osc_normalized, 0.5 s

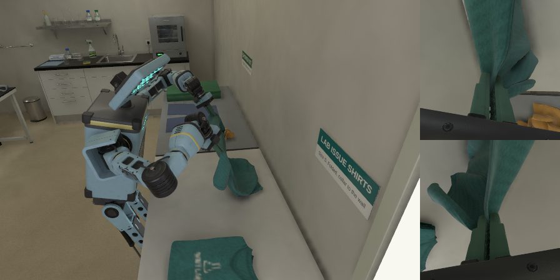R 483 -198 387, 51 18 -84, 61 62 50, 3. L 487 198 391, 52 -21 -83, -70 45 -55, 4. Base. Camera 363 -1228 1042, 6 86 -50, 100 -9 -3

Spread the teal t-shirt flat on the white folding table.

[-0.431, -0.014, -0.457, -0.133, 0.430, -0.181, 0.93, -0.431, -0.003, -0.461, 0.129, 0.451, 0.167, 0.94, 0.000, 0.000, 0.000]
